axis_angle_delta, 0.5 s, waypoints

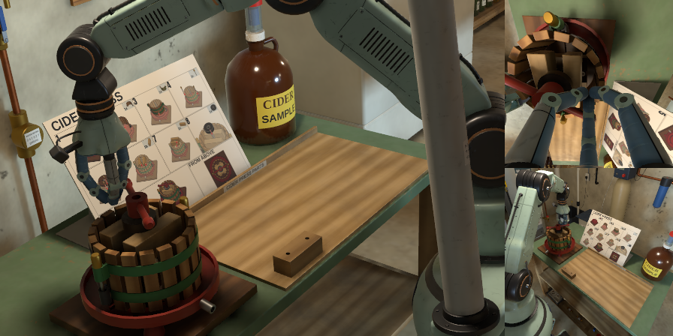R 498 304 216, 0 1 -100, 89 -45 -1, 2, tips 0 -10 147, 9 5 147, -7 4 146. Base. Camera -476 1050 865, 58 -67 -46, -78 -62 -8

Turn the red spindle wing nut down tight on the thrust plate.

position: -7.3 -6.1 -0.1; rotation: -0.02 0.00 1.00 11.2; gripper: 0.3; thumb: 0.0 0.0 0.0; index: 0.0 0.0 -0.1; middle: -0.1 0.1 0.1
base: 0.0 0.0 0.0
